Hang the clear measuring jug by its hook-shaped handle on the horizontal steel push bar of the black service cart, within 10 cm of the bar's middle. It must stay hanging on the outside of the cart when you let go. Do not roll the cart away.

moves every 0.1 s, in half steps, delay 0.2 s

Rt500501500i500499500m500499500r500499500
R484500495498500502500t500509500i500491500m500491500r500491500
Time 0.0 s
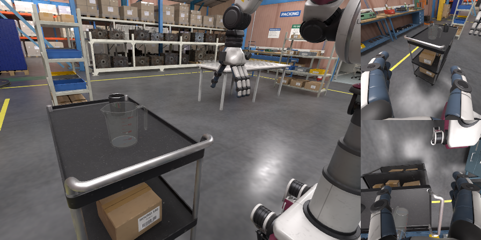C523 R545540429500600500557500418127t500425645i523574647m500574647r477574647e583418399 L587532320412532536541510591126t500576645i523426647m500426647r477426647e645435286

R461498489498500506500t500512500i500488500m500488500r500488500
R437496484495502510500t500511500i500489500m500489500r500489500
R419494478493502514500t500509499i500490499m500490499r500490499
R409496478493502516500t500507499i500489499m500489499r500489499
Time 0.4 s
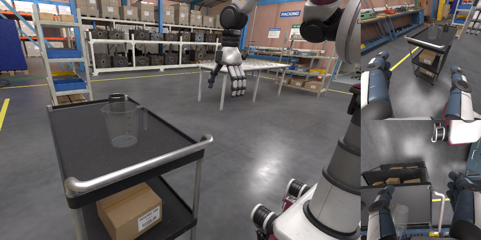C523 R540539428497600499557501418113t500434646i523564647m500564647r477564647e581418399 L588532320412532536541510591126t500576645i523426647m500426647r477426647e645435286

R405496475491502517500t500506500i500489500m500489500r500489500e471510520
R404496473491502519500t500506500i500488500m500488500r500488500e468508526
R402498473491504521500t500507500i500487500m500487500r500487500
R402498473491504521500t500508500i500488500m500488500r500488500
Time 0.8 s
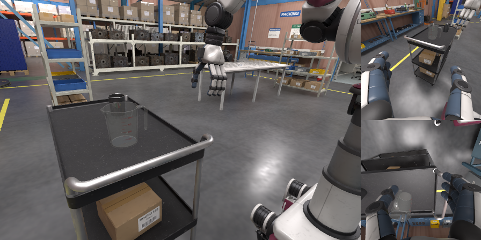C523 R520538422486599493556502417093t500441645i523552647m500552647r477552647e576421401 L587532320412532536541510591126t500576645i523426647m500426647r477426647e645435286

R404500473489502521500t500509500i500488500m500488500r500488500
R404502473488502523500t500510499i500488500m500488500r500488500
R404504473488504525500t500510500i500488500m500488500r500488500e459516547
R404506473486504529500t500511500i500488500m500488500r500488500e456514563
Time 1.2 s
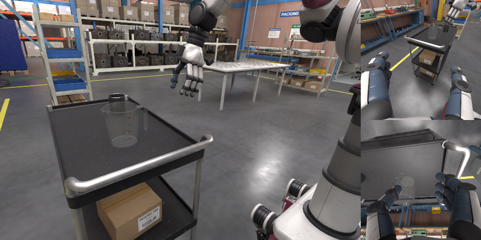C523 R499538417472595487553504416071t500449645i523538647m500538647r477538647e568425405 L587532320412532536541510591126t500576645i523426647m500426647r477426647e645435286

R404510473484504531500t500510500i500495500m500495500r500495500e450518579
R414512474486504531500t500511500i500495500m500495500r500495500
R427512479486504527500t500512500e459528569
R443514484486504525500t500512500e471538508
